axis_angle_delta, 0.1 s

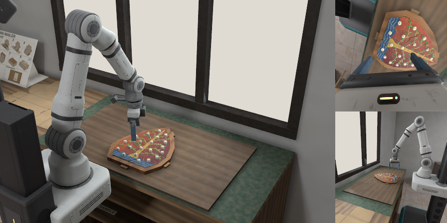R 416 -40 908, -1 0 -100, 88 48 -1, 110. Base. Camera -787 -958 1849, 74 46 -49, 53 -85 0

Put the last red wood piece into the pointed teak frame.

done
